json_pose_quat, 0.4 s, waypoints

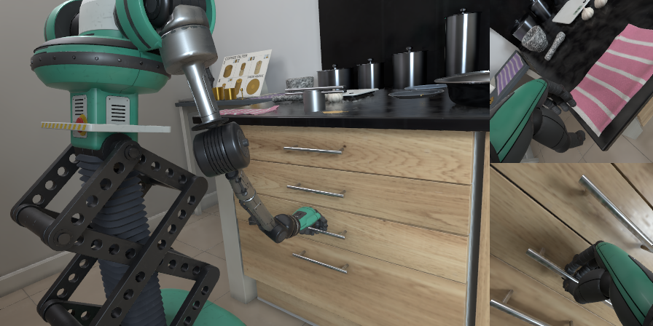R 474 -224 461, 61 0 -79, 79 0 61, 0, tips 16 42 123, 24 53 125, 3 50 125, -12 55 122, -28 58 110. L 516 274 920, -1 -1 -100, -94 34 1, 42, tips 15 -18 124, 21 -75 126, 4 -75 125, -13 -77 121, -28 -78 109. Base. Camera -387 -825 955, 68 69 -24, 69 -72 -11
{"right": {"position": [0.474, -0.224, 0.461], "rotation": [0.226, 0.669, 0.670, 0.228], "gripper": 0.000, "thumb": [0.016, 0.042, 0.123], "index": [0.024, 0.053, 0.125], "middle": [0.003, 0.050, 0.125], "ring": [-0.012, 0.055, 0.122], "little": [-0.028, 0.058, 0.110]}, "left": {"position": [0.516, 0.274, 0.920], "rotation": [0.007, 0.574, -0.819, 0.001], "gripper": 0.042, "thumb": [0.015, -0.018, 0.124], "index": [0.021, -0.075, 0.126], "middle": [0.004, -0.075, 0.125], "ring": [-0.013, -0.077, 0.121], "little": [-0.028, -0.078, 0.109]}, "base": [0.000, 0.000, 0.000]}

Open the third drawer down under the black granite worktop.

{"right": {"position": [0.409, -0.225, 0.463], "rotation": [0.224, 0.669, 0.670, 0.231], "thumb": [0.019, 0.070, 0.108], "index": [0.019, 0.038, 0.118], "middle": [0.005, 0.042, 0.121], "ring": [-0.012, 0.050, 0.119], "little": [-0.027, 0.054, 0.109]}, "left": {"position": [0.514, 0.274, 0.921], "rotation": [0.006, 0.574, -0.819, 0.002], "gripper": 0.043, "ring": [-0.013, -0.076, 0.121]}, "base": [-0.001, 0.000, -0.001]}
